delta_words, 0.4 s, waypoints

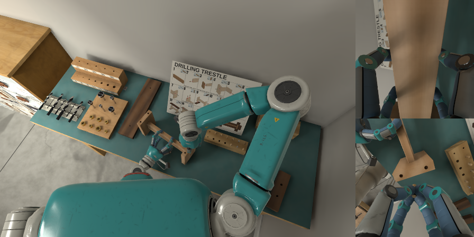R 0 819 273, 1 100 0, 98 -1 -19, 1, tips 0 -8 122, 7 0 123, 0 7 123, -8 0 123. L -116 948 357, 59 1 81, 56 72 -42, 79, tips 0 48 123, 45 0 122, 0 -45 122, -48 0 122. Base. Camera 1025, -6 90 44, 100 7 0

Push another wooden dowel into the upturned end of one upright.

R left 22 up 2 near 9 ccw 16 close 1t500520486i471499475m500472477r529499477 L up 1 tipaway 0 close 15t500460487i441492461m507560462r553495474 B500500500
